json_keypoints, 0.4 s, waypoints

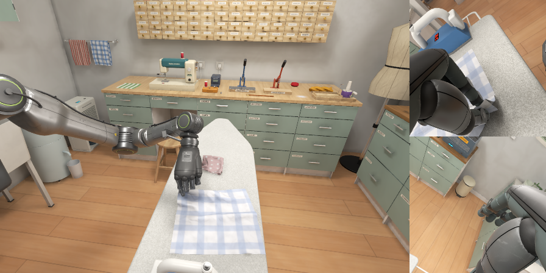R 709 45 1567, 0 0 -100, 100 0 0, 114, tips 18 -13 147, 25 124 148, 5 125 149, -15 125 145, -33 123 122. L 539 384 930, 1 0 -100, -8 100 0, 0, tips 18 -45 148, 21 -62 150, 8 -53 74, -12 -51 67, -26 -50 61. Camera 686 -169 1469, -11 87 -48, 99 14 1
{"right": {"points": [709.3, 44.9, 1686.8, 641.9, 44.5, 1567.0, 776.1, 44.6, 1566.7], "thumb": [17.7, -12.7, 147.0], "index": [25.1, 124.1, 148.4], "middle": [4.7, 124.6, 149.1], "ring": [-14.9, 125.1, 144.7], "little": [-33.4, 122.9, 122.4]}, "left": {"points": [538.3, 383.4, 1050.3, 538.6, 393.5, 930.3, 540.2, 373.6, 930.3], "thumb": [18.1, -45.4, 148.3], "index": [20.5, -62.0, 149.8], "middle": [7.8, -53.3, 74.3], "ring": [-12.0, -51.0, 66.7], "little": [-26.1, -49.8, 60.5]}}

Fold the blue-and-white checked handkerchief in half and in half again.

{"right": {"points": [709.1, 44.2, 1686.9, 641.7, 43.9, 1567.1, 775.9, 43.9, 1566.7]}, "left": {"points": [536.4, 314.2, 1076.5, 542.6, 329.8, 957.2, 545.1, 310.0, 956.4], "thumb": [19.5, -61.0, 143.3], "index": [22.7, -45.2, 143.5], "middle": [7.8, -53.0, 75.1], "ring": [-12.3, -50.5, 66.8], "little": [-25.7, -49.8, 60.5]}}
